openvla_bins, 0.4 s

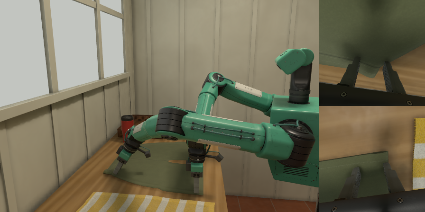R 156 341 1078, 1 98 21, -15 21 -97, 42. L -202 307 1244, -48 83 27, -17 21 -96, 42. Base. Camera 585, -1 -98 -21

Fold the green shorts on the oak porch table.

128 128 128 128 128 128 98 128 130 128 128 128 128 97 128 128 128
